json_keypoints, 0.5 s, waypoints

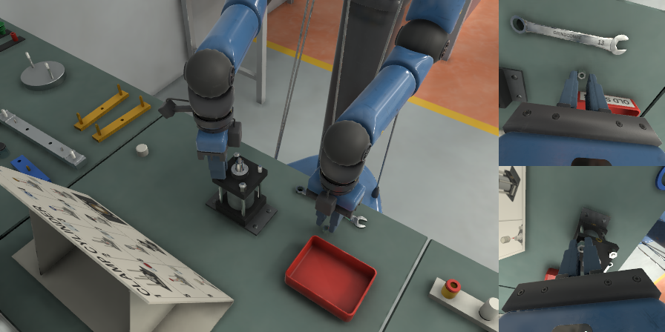R 575 10 987, 0 0 -100, -87 -49 0, 12. L 489 219 888, 0 0 -100, 0 100 0, 18. Base. Camera 977 389 1599, -54 -41 -74, -59 80 -1
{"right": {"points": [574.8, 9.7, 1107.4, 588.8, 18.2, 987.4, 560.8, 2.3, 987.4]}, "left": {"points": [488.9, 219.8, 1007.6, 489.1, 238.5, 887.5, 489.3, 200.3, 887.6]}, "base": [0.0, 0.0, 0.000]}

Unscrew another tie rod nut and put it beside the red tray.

{"right": {"points": [567.0, -7.8, 1147.8, 577.6, -3.5, 1027.9, 558.9, -10.9, 1027.7]}, "left": {"points": [508.4, 186.6, 1052.0, 518.2, 202.6, 932.0, 499.1, 169.5, 932.1]}, "base": [-0.1, 0.1, 0.000]}
